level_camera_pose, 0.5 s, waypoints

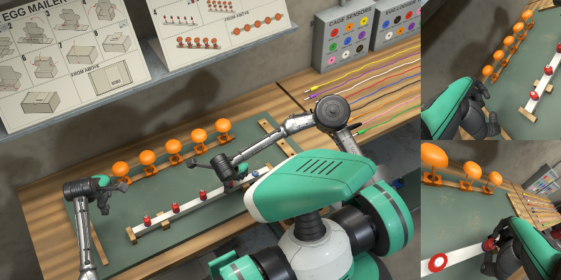R -43 1239 1016, -1 100 -1, 28 2 96, 16, tips 17 25 106, 18 68 108, 6 44 74, -10 40 65, -22 39 59. L -391 1125 876, 0 100 0, 3 0 -100, 17, tips 17 -25 106, 17 -70 108, 6 -44 74, -10 -40 66, -21 -39 59. Base. Camera 1306, -6 71 70, 100 9 0
R489810504499600499528502596016t500500500i500500500m500500500r500500500l500500500 L402781469500600500503500400017t500500500i500500500m500500500r500500500l500500500 B500500500

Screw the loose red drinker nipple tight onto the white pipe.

R489809505499600499425500566016 L402781469500600500503500400018r500500499
